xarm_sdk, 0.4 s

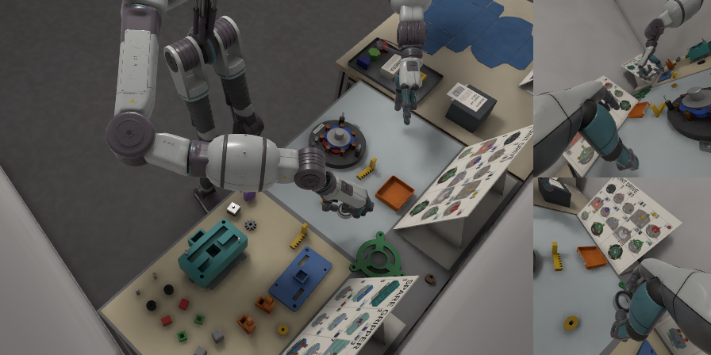R 750 -131 936, 2 1 -100, 78 63 2, 23, tips 25 28 134, 25 88 135, 9 54 80. L 621 259 967, 37 -34 -87, -64 58 -50, 73, tips 21 6 153, 21 -122 154, 9 -54 93. Base. Camera 1150 -829 2249, -40 38 -83, 66 75 3
right.set_servo_cartesian([750.3, -130.7, 935.6, 178.8, 0.0, 129.0])
right.set_gripper_position(166)
right.move_thumb(24.6, 27.6, 133.5)
right.move_index(25.0, 88.2, 134.7)
right.move_middle(8.9, 54.5, 79.7)
left.set_servo_cartesian([621.3, 259.0, 967.2, -150.0, -0.3, -132.4])
left.set_gripper_position(523)
left.move_thumb(21.3, 5.6, 152.9)
left.move_index(20.9, -121.6, 154.2)
left.move_middle(8.6, -54.5, 93.0)
base.move(0.0, 0.0, 0.0)

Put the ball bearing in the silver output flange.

right.set_servo_cartesian([678.6, -64.8, 948.5, 179.2, -0.3, 128.5])
right.set_gripper_position(58)
right.move_thumb(25.9, 47.9, 125.9)
right.move_index(28.0, 68.0, 126.5)
right.move_middle(8.9, 55.2, 78.6)
left.set_servo_cartesian([621.3, 259.4, 967.5, -150.0, -0.3, -132.4])
left.set_gripper_position(526)
left.move_thumb(21.2, 5.6, 152.9)
left.move_middle(8.6, -54.3, 92.2)
base.move(-0.2, 0.0, 0.0)
